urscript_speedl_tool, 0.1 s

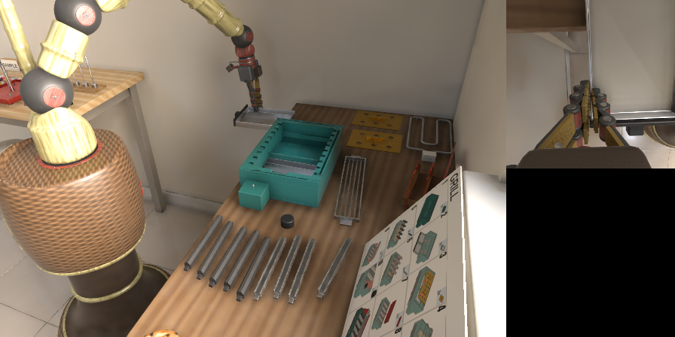R -26 626 1394, 13 99 -5, -36 0 -93, 2. Base. Camera 1458, -3 55 83, 100 6 0

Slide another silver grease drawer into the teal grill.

speedl(in_tool([-0.118, 0.153, -0.004, 0.00, 0.00, 0.00]), a=5)
rq_move(255)
set_base([0.000, 0.000, 0.00])
